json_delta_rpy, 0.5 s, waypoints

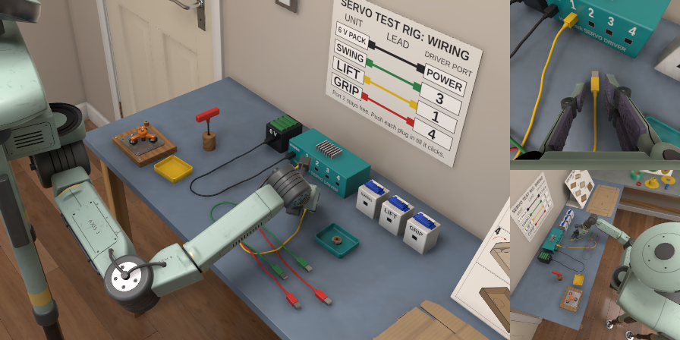R 739 -221 38, 48 48 -73, 71 -71 0, 28. Base. Camera 137 -1165 1013, 35 70 -62, 90 -44 0

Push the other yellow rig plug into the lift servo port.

{"arm": {"position": {"x": 5.7, "y": 5.8, "z": -10.6}}}
